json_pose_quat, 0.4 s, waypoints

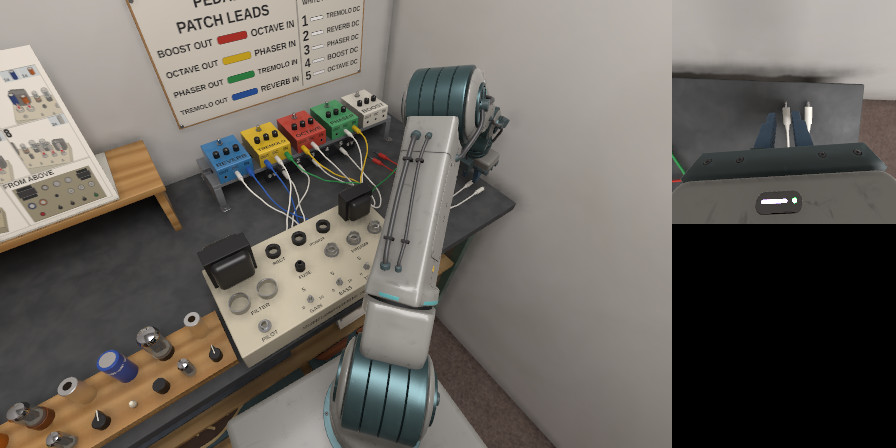R 417 -580 40, 7 -34 -94, -98 -19 -1, 22. Base. Head -30 50. Camera -10 111 665, 56 -32 -76, -50 -87 0
{"arm": {"position": [0.417, -0.580, 0.040], "rotation": [0.109, 0.758, -0.628, 0.139], "gripper": 0.022}, "base": [0.000, 0.000, 0.000], "head": [-0.522, 0.866]}

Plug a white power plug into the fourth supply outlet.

{"arm": {"position": [0.413, -0.579, 0.014], "rotation": [0.110, 0.753, -0.634, 0.134]}}
